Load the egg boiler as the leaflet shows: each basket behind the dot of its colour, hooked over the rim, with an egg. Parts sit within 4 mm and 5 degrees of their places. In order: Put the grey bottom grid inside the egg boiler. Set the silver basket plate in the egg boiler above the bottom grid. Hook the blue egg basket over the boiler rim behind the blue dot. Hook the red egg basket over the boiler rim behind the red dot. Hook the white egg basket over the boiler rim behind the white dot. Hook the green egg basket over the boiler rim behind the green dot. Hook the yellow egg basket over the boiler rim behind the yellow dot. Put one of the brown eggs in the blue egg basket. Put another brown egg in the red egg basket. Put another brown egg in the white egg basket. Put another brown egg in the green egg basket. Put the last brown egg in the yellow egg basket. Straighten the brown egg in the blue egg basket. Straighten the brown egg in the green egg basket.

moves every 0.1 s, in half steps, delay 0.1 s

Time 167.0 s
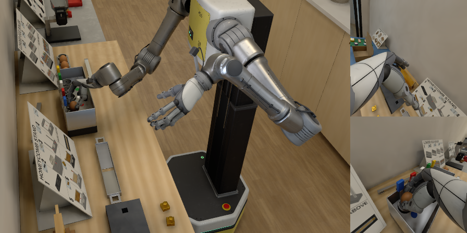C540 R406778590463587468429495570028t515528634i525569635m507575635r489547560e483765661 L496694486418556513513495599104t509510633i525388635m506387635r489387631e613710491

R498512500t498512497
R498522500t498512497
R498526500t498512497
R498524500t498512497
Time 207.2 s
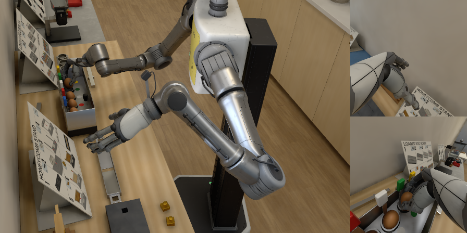C540 R391779633463590478435492575029t515528634i526570635m506575635r489546560e497765670 L458694460424556534538495593104t509510633i525388635m506387635r489387631e572711435

R501498502t499513497
Rt499513497
Rt499513497
Rt499513497
R502498504t499513497
Rt499513497
Rt499513497i499495499
Rt499513497
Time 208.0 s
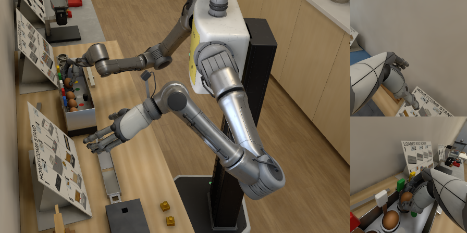C540 R391779633463590478435492575029t515528634i526570635m506575635r489546560e497765671 L458694460424556534538495593104t509510633i525388635m506387635r489387631e572711435

Rt499513497
R501504502t499512497
R498512501t499512497
R498520501t499512497
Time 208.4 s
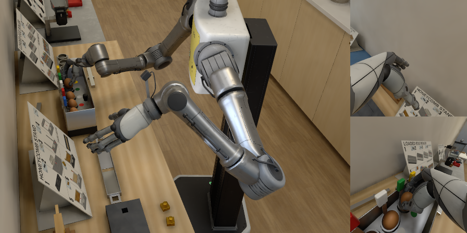C540 R391780633463590478435492575029t515528634i526570635m506575635r489546560e497765670 L458694460424556534538495593104t509510633i525388635m506387635r489387631e572711435

R498524501t499512497
R499524503t498512497
R501520502t498512497
R503514501t498512497
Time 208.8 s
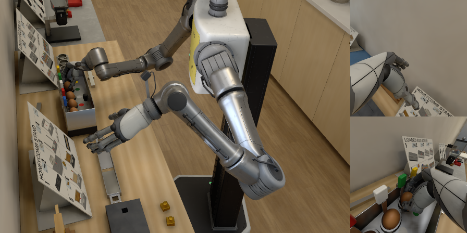C540 R390785633463590478435492575029t515528634i526570635m506575635r489546560e498766670 L458694460424556534538495593104t509510633i525388635m506387635r489387631e572711435

R503508501t498512497
Rt498512497
Rt498512497
Rt498512497
Rt498512497
Rt498512497
R501500502t499506499i500497500m500496499
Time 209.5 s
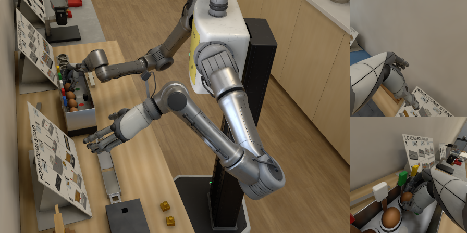C540 R390786633463590478435492575029t515528634i526570635m506575635r489546560e499766669 L458694460424556534538495593104t509510633i525388635m506387635r489387631e572711435

Rt500499500i500499500m500499500
Ri500501500m500501500
hold
Rt500499500i500502500m500502500
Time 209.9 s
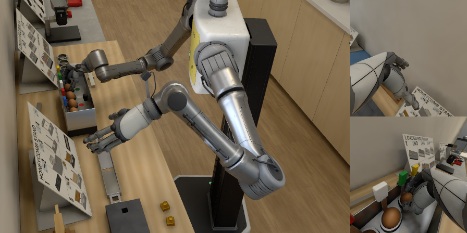C540 R390786633463590478435492575031t515526634i526571636m506576636r489546560e499766669 L458694460424556534538495593104t509510633i525388635m506387635r489387631e572711435

Ri500502500m500502500
Rt499495500i500507500m500505500r500499502
Rt499492500i500511500m500508500r500499506
R504492503i500510500r500499506
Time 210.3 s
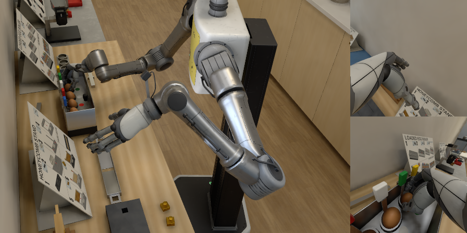C540 R390786633463590478435492575045t514520634i526580636m506583636r489545564e499766669 L458694460424556534538495593104t509510633i525388635m506387635r489387631e572711435

R506480504m500502500r500499506e494494505
R512458505r500499505e489492510
R514438506r500499504e486488511
R513420523498490501500e489482532
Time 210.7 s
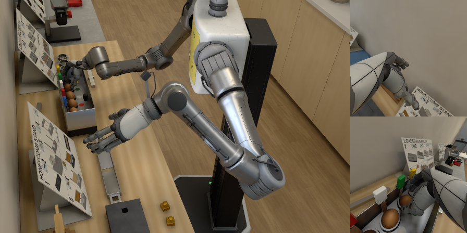C540 R392777634463590477434492575050t513518634i526584636m506584636r489544570e498765671 L458694460424556534538495593104t509510633i525388635m506387635r489387631e572711435

R508406549496474502500e496468569
R496426582493460504500
R477472609492456502500
R464516622492458502500
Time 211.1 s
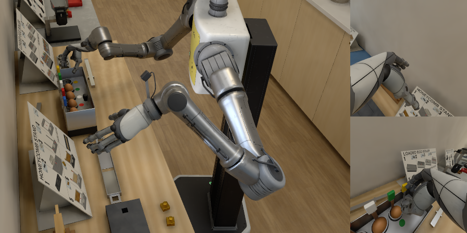C540 R390767650470589465417494555050t513518634i526584636m506584636r489544571e500757689 L458694460424556534538495593104t509510633i525388635m506387635r489387631e572711435

R458540623490462503500
R457556617491466504500e515444577
R459568611493466504500e500440564
R466580594493468504500
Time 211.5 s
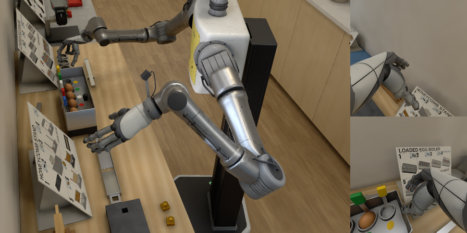C540 R382777669479587454406496535050t513518634i526584636m506584636r489544571e502746705 L458694460424556534538495593104t509510633i525388635m506387635r489387631e572711435

R478594569493474503500
R487588542496484502500
R496566520
R501536506
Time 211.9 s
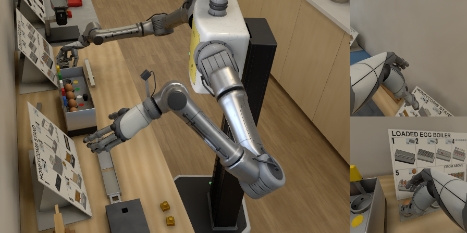C540 R378794679485585449403496522050t513518634i526584636m506584636r489544571e498741707 L458694460424556534538495593104t509510633i525388635m506387635r489387631e572711435

R504518503
hold
R503502501
hold
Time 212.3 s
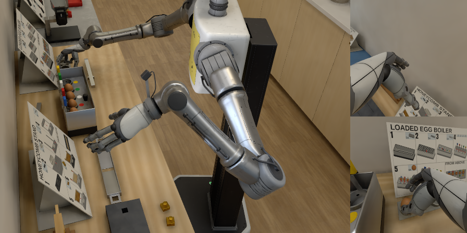C540 R379796679485585449403496523050t513518634i526584636m506584636r489544571e499742706 L458694460424556534538495593104t509510633i525388635m506387635r489387631e572711435

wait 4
R502498499
hold
hold
hold
R502510499t501504500i500496500m500496500
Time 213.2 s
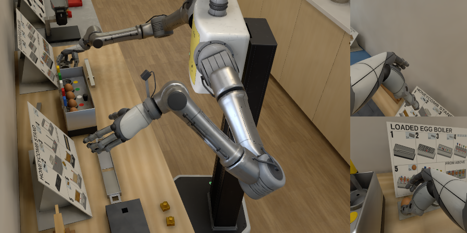C540 R379797679485585450403496523050t513518634i526584636m506584636r489544571e499743706 L458694460424556534538495593104t509510633i525388635m506387635r489387631e572711435

R502520499498498501500t501505500i500495500m500495500
R502528499t501505500i500495500m500494500
R503526501t501504500i500495500m500494500
R503526501t501504500i500495500m500494500
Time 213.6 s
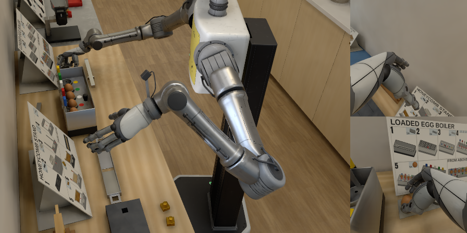C540 R379802678485585449402496522036t514524634i526577636m506576636r489544571e498744704 L458694460424556534538495593104t509510633i525388635m506387635r489387631e572711435

R503520501t501504500i500495500m500494500
R503512501t501504500i500494500m500494500
Rt500499500i500494500m500499500
Ri500494500m500500499
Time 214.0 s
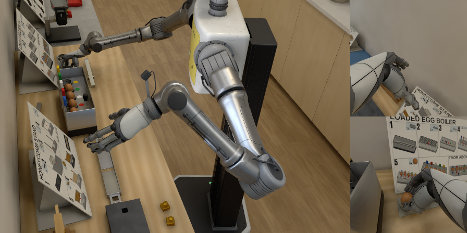C540 R379804679484584449403495522031t514525634i526569636m507574636r489544571e497744703 L458694460424556534538495593104t509510633i525388635m506387635r489387631e572711435

Ri500494500
Rt500503499i500499499m500497499
Rt501509499i499498499m500495499r500500499
Rt501514497i499496498m500493498r500500497
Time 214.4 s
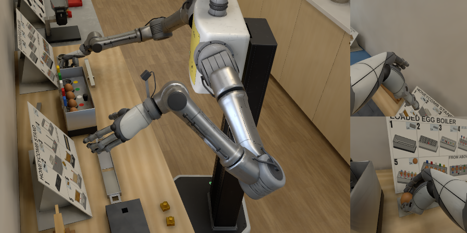C540 R379804679485584449403495522030t514525634i526569635m507574635r489544571e497744703 L458694460424556534538495593104t509510633i525388635m506387635r489387631e572711435

Rt501514497i499494498m500492498
Rt501513497r500500497
Rt501513498r500500497
R502500499t501513498r500500497
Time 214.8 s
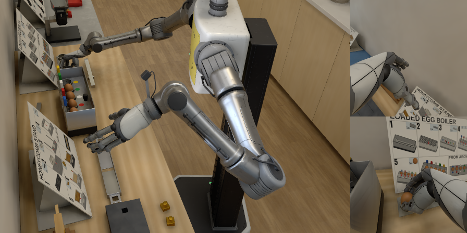C540 R379804679485584449403495522028t515526634i526568635m507574636r489544566e497744703 L458694460424556534538495593104t509510633i525388635m506387635r489387631e572711435

R502494499t501513497r500501497
R503484501t501513497r500501497
R503468501500502500500t501511498i499495499m499493498r500501497
R506440499500512500500t501509498i499496499m499494498r500501497
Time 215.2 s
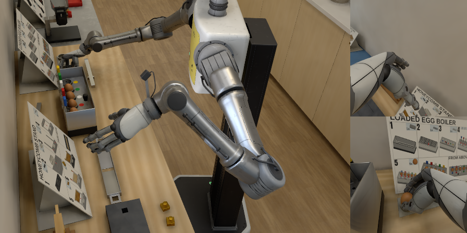C540 R379800679484585449403496523028t515526634i526568635m507574636r489545562e498744704 L458694460424556534538495593104t509510633i525388635m506387635r489387631e572711435

R513416498502526499500t501509498
R524404495502544499500t501510498r500501499
R534404492502558499500t501511498m500493498
R542408491503566501500t501512497i499495498m500492497
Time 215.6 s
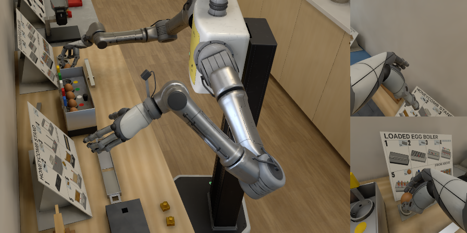C540 R382784678472585456413496548028t515526634i526568635m506573636r489546560e507751702 L458694460424556534538495593104t509510633i525388635m506387635r489387631e572711435

R545408492503568501500t501513497
R547410492502570499500t501513497i499495499
R547410492501568497500t501513497
R547416491501562497500t501513497
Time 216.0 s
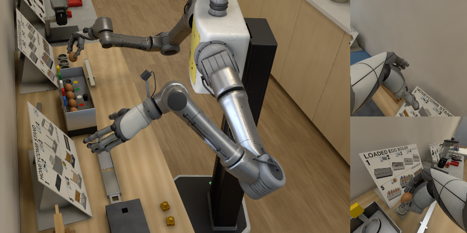C540 R391765678455586475445495584028t515526634i526568635m506573636r489546560e507760689 L458694460424556534537495593104t509510633i525388635m506387635r489387631e572711435

R542424491501552497500t501513497e449504456
R530442494501534497500t501513497
R521460498501516497500t500513497
R512478501501506497500t500513497
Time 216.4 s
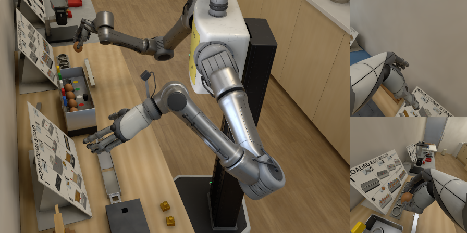C540 R398753677450586488469495595028t515526634i526568635m506573636r489546560e500761683 L458694460424556534538495593104t509510633i525388635m506387635r489387631e572711435

R507490501t500513497
R503496501t500513497
Rt500513497
Rt500513497
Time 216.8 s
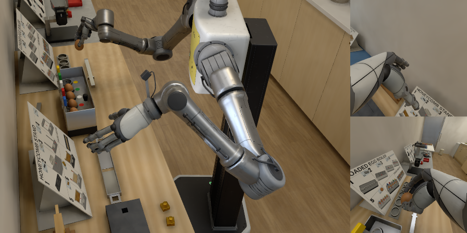C540 R398752677451586489470495595028t515526634i526568635m506573636r489546560e499760683 L458694460424556534538495593104t509510633i525388635m506387635r489387631e572711435

Rt500513497
Rt500513497
Rt500513497
Rt500513497
Rt500513497
Rt500513497
Rt500513497
Rt500513497
Rt500513497
Rt500513497 B499503500
Rt500513497 B496513500
R503498501t499513497 B493527499
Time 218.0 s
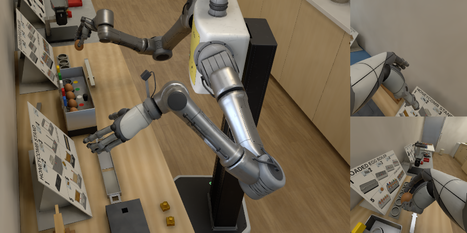C540 R399753676451587488470496595028t515526634i526568635m506573636r489546560e500760681 L458694459424556533538496593104t509510633i525388635m506387635r489387631e573711433

Rt499513497 B489541499
Rt499513497 B486551500
Rt499511498i499496499m500494498 B484557500
Rt499509498i499497499m501495498 B485558499
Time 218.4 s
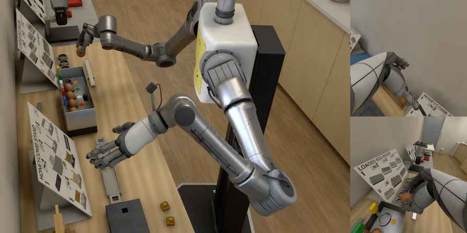C540 R405752656451586489470495595028t515526634i526568635m506573636r489546560e506760662 L465694439424556534537495593104t509510633i525388635m506387635r489387631e579711414

Rt499509498 B485555499
Rt499509498 B487547499
Rt499509498 B490536500
Rt499509498m499495499 B494523500
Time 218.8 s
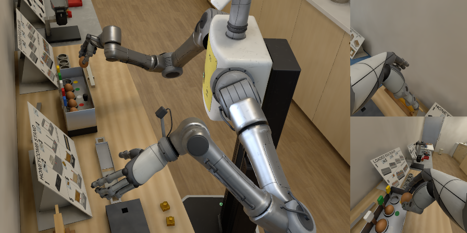C540 R411752636451586489470495595028t515526634i525568635m507573635r489546560e512760643 L470694419425556534538495592104t509510633i525388635m506387635r489387631e584710394

Rt499509498
Rt499509498
Rt499509498
Rt498509498i500497499
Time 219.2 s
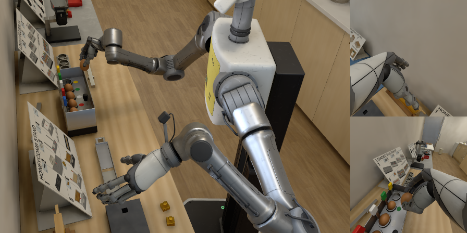C540 R412753636451587489470496595028t515526634i525568635m507573636r489546560e513760641 L470694419425556534538496592104t509510633i525388635m506387635r489387631e584710391

Rt498509498
Rt498509498
Rt498509498
Rt498509498
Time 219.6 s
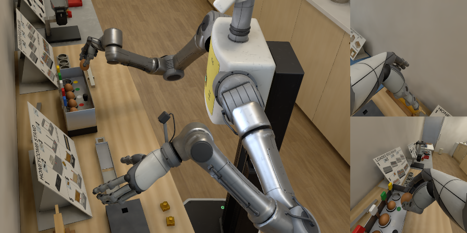C540 R412752634451586489470495595028t515526634i526567635m507573636r489546560e513760640 L471694417424556534538495592104t509510633i525388635m506387635r489387631e585711392

Rt498509498
Rt498509498
Rt498509498
R495500504500502500500t498509498
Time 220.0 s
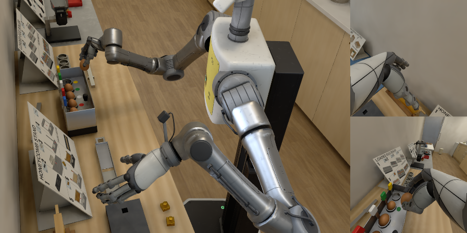C540 R412752635451587489470495595028t515526634i526567635m507573636r489546560e513760640 L471694418425556534538495592104t509510633i525388635m506387635r489387631e585711392

R484504512500506500500t498509498
R461518526500518500500t498509498
R440534536500534500500t498509498
R421550543500548500500t498509498m500494498e427478456
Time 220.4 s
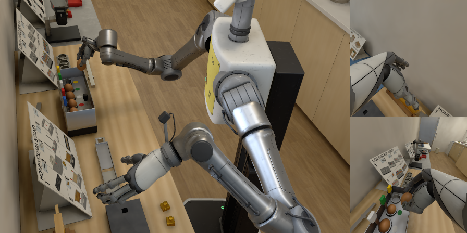C540 R404756639450587495482496598027t515527634i526567635m507573636r489546560e507759637 L471694418424556534538495592104t509510633i525388635m506387635r489387631e585711392

R412562548499558498500t498510498e411466446
R423572538502556499500t498512497i499496499m500493497e416464439
R444578521502548499500t498513497e432470438
R470570508503532501500t498512497e460482455
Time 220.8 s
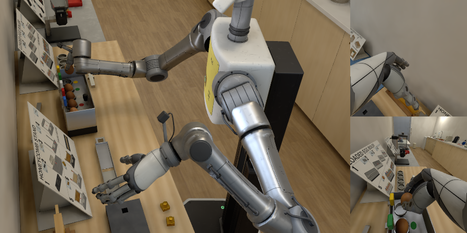C540 R388771647454588513519496598027t515527634i525567635m507573636r489546561e491752625 L470694417425556534538495592104t509510633i525388635m506387635r489387631e585711392

R487550502t498513497i500495499m500492498
R496528502t498513497
R501512502t498513497
R501504502t498512497i499496499
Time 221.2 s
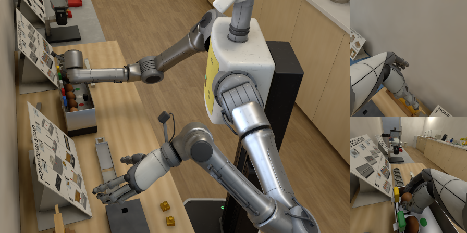C540 R386778647454587516525495597026t515527634i526566635m507573636r489546561e489752622 L471694418424556534538495592104t509510633i525388635m506387635r489387631e585711392

Rt497509498i499498499m500494498
Rt497509498
Rt497509498
Rt497509498
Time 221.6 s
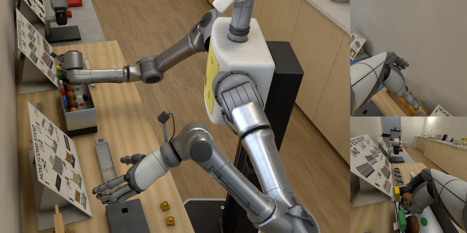C540 R386778647454587516525495597027t515527634i526567635m507573636r489546561e489752622 L471694417425556534538495592104t509510633i525388635m506387635r489387631e585711392

R502506504t497509498
R500516504t497509498
R497524504t497509498
R499524503t497509498
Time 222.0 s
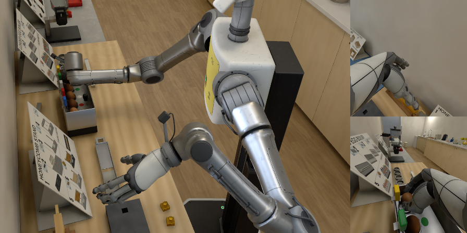C540 R385782647454587517525495597027t515527634i526567635m507573636r489546561e489752622 L471694417425556534538495592104t509510633i525388635m506387635r489387631e585711392

R501522502t497509498
R501518502t497509498
R501512502t497509498
R501506502t497509498
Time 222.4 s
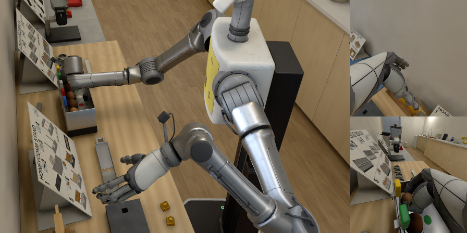C540 R385786648454587517525495597027t515527634i526567635m507573636r489546561e489752621 L471694417425556534538495592104t509510633i525388635m506387635r489387631e585711392

Rt497509498
Rt497509498
Rt497509498
Rt497509498
Rt497508498i500498500
R503500501t499504499i500499500m500497499
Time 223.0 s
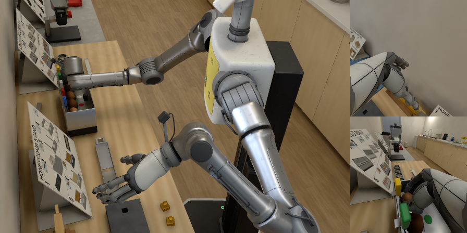C540 R385786648454587516525495597027t515527634i526567635m507573636r489546561e489752621 L471694417425556534538495592104t509510633i525388635m506387635r489387631e585711392

Rt500499500i500500499m500501500
Ri500501500
R504500503t500499500m500501500
Rt500499500i500502500m500501500
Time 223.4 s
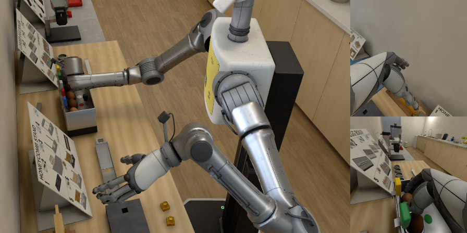C540 R385786647454587516525495597030t514525634i526568635m507574636r489546561e489752621 L471694417425556534538495592104t509510633i525388635m506387635r489387631e585711392

Rt500498500i500502500m500502500
Rt499494500i500507500m500506500r500499502
R501498502i500510500r500498505
R504488503t499497500m500503499r500499506
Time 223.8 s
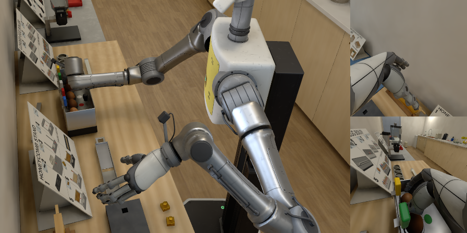C540 R385786647454587516525495597038t514521634i526573635m507578636r489545562e489752621 L471694417425556534538495592104t509510633i525388635m506387635r489387631e585711392

R506474504t500501500r500499506
R513450505r500499505
R522428505499496503500r500499504
R544414499501486511500t500501500e544522539
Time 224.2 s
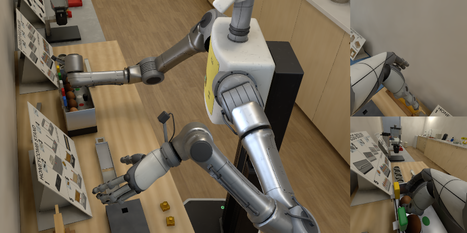C540 R387777648453587516524496597042t514521634i526579635m507580635r489543570e490753623 L471694417425556534538495592104t509510633i525388635m506387635r489387631e585711392

R573410491504474522500e584542557
R600418477503466530500e616554559
R616428469502464530500e630554552
R617440465500464527500e629544544
